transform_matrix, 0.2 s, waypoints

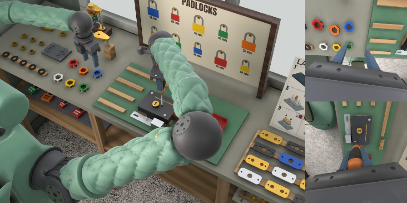R 573 -285 226, 1 5 -100, 98 22 2, 29. L 592 87 153, 0 -1 -100, -16 -99 1, 56. Camera -283 -877 1361, 52 39 -76, 54 -84 -6
right matrix: -0.217 0.976 0.007 0.573 0.975 0.217 0.045 -0.285 0.043 0.016 -0.999 0.226; gripper: 0.029
left matrix: 0.986 -0.165 -0.001 0.592 -0.165 -0.986 -0.007 0.087 0.000 0.007 -1.000 0.153; gripper: 0.056

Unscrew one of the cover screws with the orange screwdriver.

right matrix: -0.149 0.989 -0.001 0.569 0.989 0.149 0.000 -0.291 0.000 -0.001 -1.000 0.214; gripper: 0.001
left matrix: 0.987 -0.163 -0.004 0.592 -0.163 -0.987 0.001 0.087 -0.004 -0.001 -1.000 0.153
